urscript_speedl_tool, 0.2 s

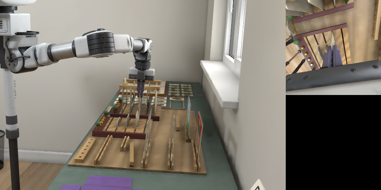R 1 370 1677, -4 100 1, 100 4 -8, 2. Base. Camera 526, 1 22 98, 100 -3 0

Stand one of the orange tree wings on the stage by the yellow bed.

speedl(in_tool([-0.003, -0.003, 0.000, -0.02, 0.02, 0.00]), a=5)
rq_move(208)
set_base([0.000, 0.000, 0.00])
